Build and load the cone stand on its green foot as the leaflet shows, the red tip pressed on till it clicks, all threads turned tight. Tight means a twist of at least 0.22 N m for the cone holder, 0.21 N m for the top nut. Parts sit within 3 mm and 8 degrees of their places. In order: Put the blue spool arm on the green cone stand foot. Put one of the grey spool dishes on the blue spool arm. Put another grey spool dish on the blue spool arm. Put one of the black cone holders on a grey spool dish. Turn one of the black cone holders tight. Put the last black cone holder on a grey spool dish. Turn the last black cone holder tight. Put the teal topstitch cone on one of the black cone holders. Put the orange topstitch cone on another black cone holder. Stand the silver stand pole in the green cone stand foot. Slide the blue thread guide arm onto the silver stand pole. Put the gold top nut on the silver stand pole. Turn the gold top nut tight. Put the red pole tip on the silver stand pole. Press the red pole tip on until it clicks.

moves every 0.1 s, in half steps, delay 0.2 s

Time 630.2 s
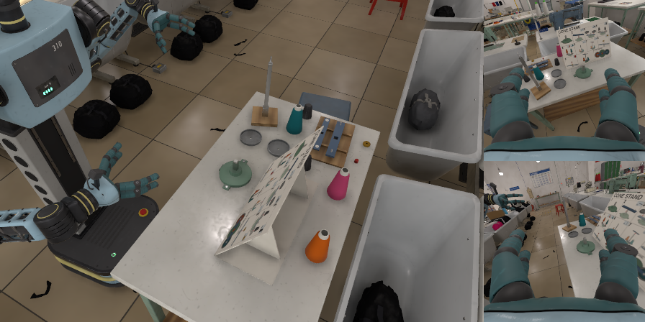C548 R436665389558507581579522442111t519434631i519566631m481566631r481434631e331679357 L447650528572529437432515429112t519566631i519434631m481434631r481566631e352681538

hold
B500502498
B501508494
R499500502 L499500502 B503517487
B505526481
B507534474
R502498505 B509541469
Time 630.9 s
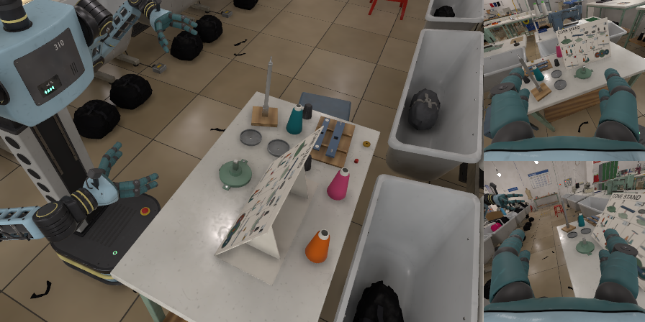C548 R437665392561507579576522439111t519434631i519566631m481566631r481434631e331679363 L453650530570529434429516431112t519566631i519434631m481434631r481566631e358681543

B510548463
B511554459
B513560454
B515564451
B515568448
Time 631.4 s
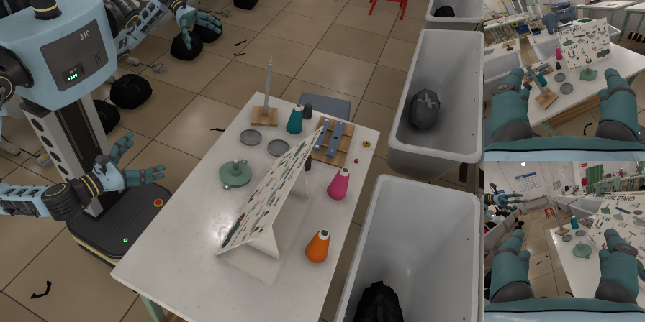C548 R441665402572507569567522429111t519434631i519566631m481566631r481434631e332679387 L478650537559529425420516442112t519566631i519434631m481434631r481566631e384681561

B516570446
B516572444
B517572444
B516571445
B516569447
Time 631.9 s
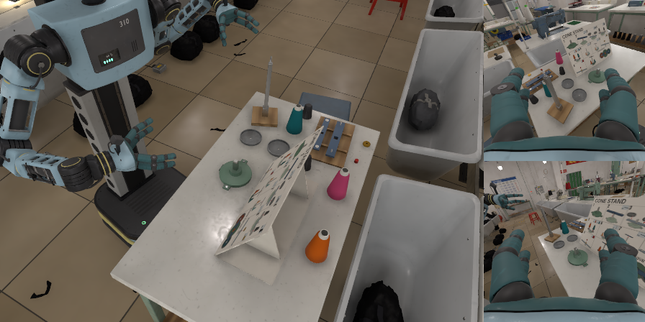C548 R450665413583507556553522418111t519434631i519566631m481566631r481434631e340679420 L509650540545529416411515457112t519566631i519434631m481434631r481566631e424681582

B515567449
B514563451
B512558455
B511553460
B510547465
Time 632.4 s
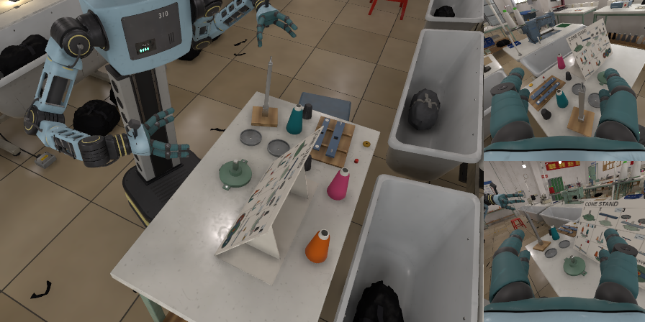C548 R460665423591507540538522410111t519434631i519566631m481566631r481434631e353679449 L541650537529529409405515474112t519566631i519434631m481434631r481566631e465681593

B508539470
B506531475
B504523482
B503515489
B501507495
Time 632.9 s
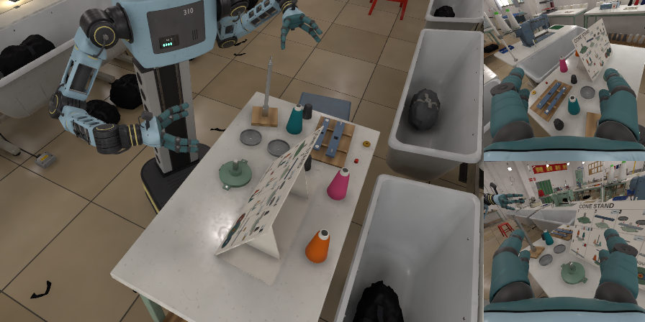C548 R467665428595507530528522406111t519434631i519566631m481566631r481434631e363679465 L559650532520529406402515484112t519566631i519434631m481434631r481566631e488681596

hold
hold
hold
hold
hold
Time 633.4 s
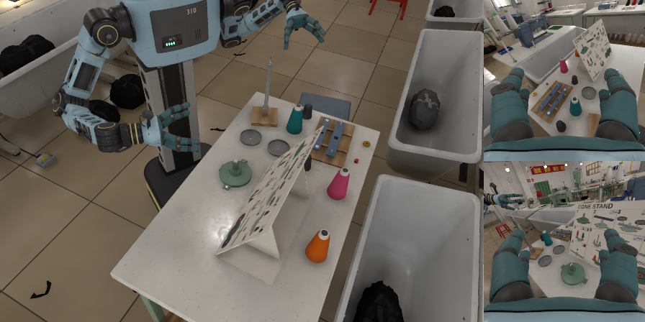C548 R467665428595507530528522406111t519434631i519566631m481566631r481434631e364679466 L560650532519529406402515485112t519566631i519434631m481434631r481566631e491681596

Le503506491
Le511518476
Le518528462
L506506500506500500500t500489500i500511500m500511500r500489500e528524470
L522516499518502498500t500488500i500512500m500512500r500488500e544504496
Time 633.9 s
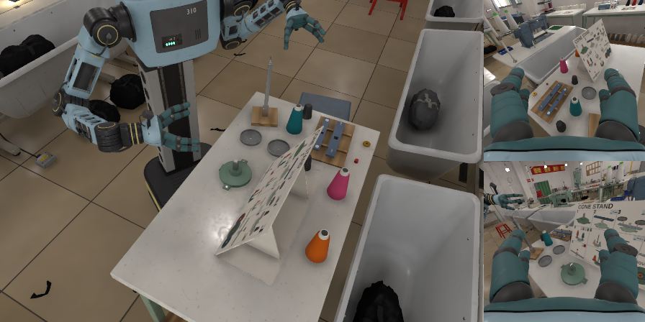C548 R467665428595507530528522406111t519434631i519566631m481566631r481434631e364679466 L560650532519529406402515485112t519566631i519434631m481434631r481566631e492683593

L542532496531504496500t500489500i500511500m500511500r500489500
L561550490537506496500t500489500i500511500m500511500r500489500
L574566484542506496500t500489500i500511500m500511500r500489500
L579576475544506496500t500489500i500511500m500511500r500489500
L577580468546506495500t500489500i500511500m500511500r500489500
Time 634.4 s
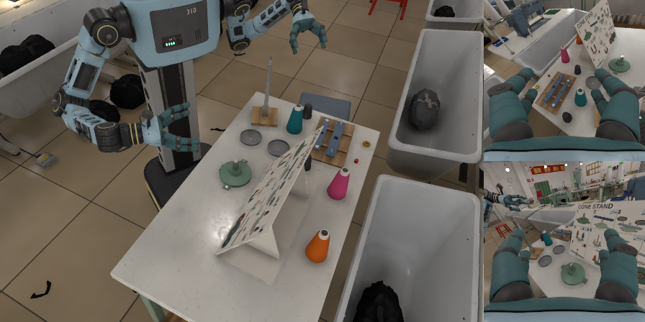C548 R467665428595507530528522406111t519434631i519566631m481566631r481434631e364679466 L570660530517549414402520492076t519545631i519453631m481453631r481547631e504682596

L573580462546508495500t500489500i500511500m500511500r500489500
L568580458548508496500t500496500i500510500m500510500r500490500
L562578452547508498500t500496500i500504500m500504500r500496500
L557578448547510498500
L554576445546512497500t500492499i500509499m500509499r500491499
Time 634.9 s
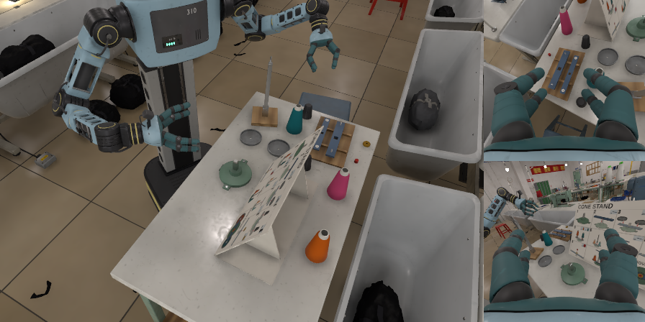C548 R467665428595507530528522406111t519434631i519566631m481566631r481434631e364679466 L584675522513572431403522505054t519535631i519465632m481465632r481535632e523673600

L549574441546512497500t500498499i500504499m500504499r500496499
L546574438545512499500t500501500i500501500m500501500r500499500
L541570434545512499500i500497500m500497500r500503500
L535564436542512500500e602410434
L532558439538510501500e583440415
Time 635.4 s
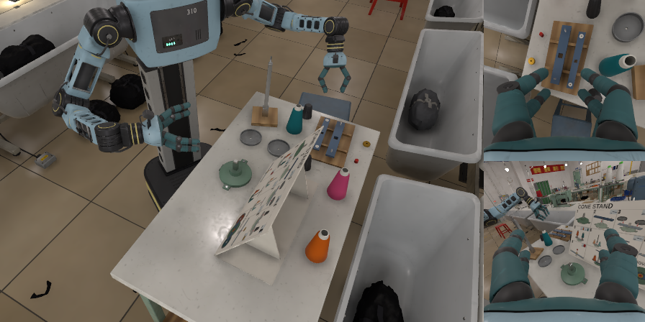C548 R467665428595507530527522406111t519434631i519566631m481566631r481434631e364679466 L595694508507592460404517523048t519532631i519468631m481468631r481532631e546658593

L530556439537510503500e557496389
L525556430537512503500e534540362
L516564421537514503500
L506570417539516503500
L499572436533512503500
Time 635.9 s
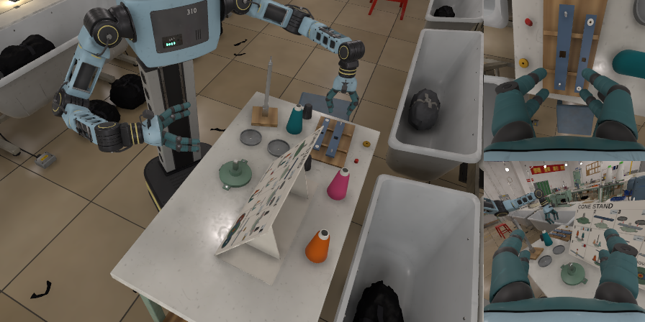C548 R467665428595507530527522406111t519434631i519566631m481566631r481434631e364679466 L601705497502599484406507533050t519533631i519467631m481467631r481533631e558656570

L495568460523510502500
L495550483
L496530494
hold
L498502499
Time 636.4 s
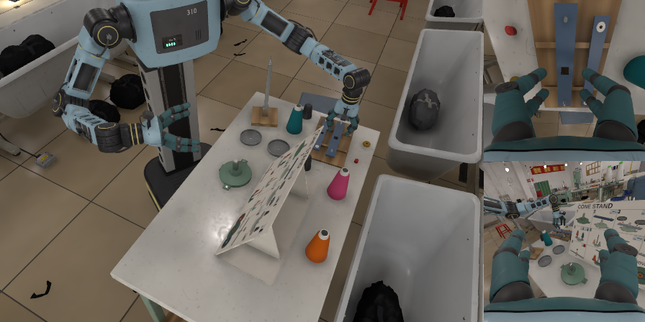C548 R467665428595507530528522406111t519434631i519566631m481566631r481434631e364679466 L601718489499600500408499539050t519533631i519467631m481467631r481533631e557661551

hold
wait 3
L497498501
L497496503
hold
hold
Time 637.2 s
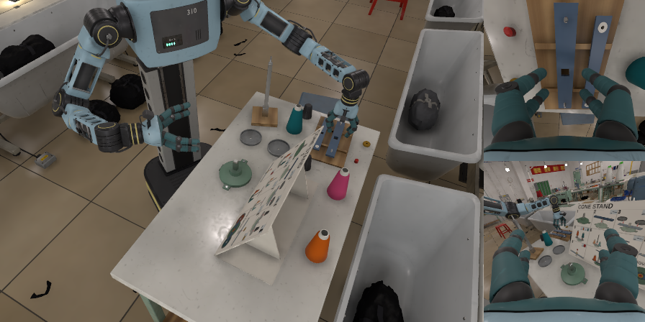C548 R467665428595507530528522406111t519434631i519566631m481566631r481434631e364679466 L601719488500600500408500539050t519533631i519467631m481467631r481533631e557661551

hold
L497516501
L497534501
L497552501
L497558501
L497550501
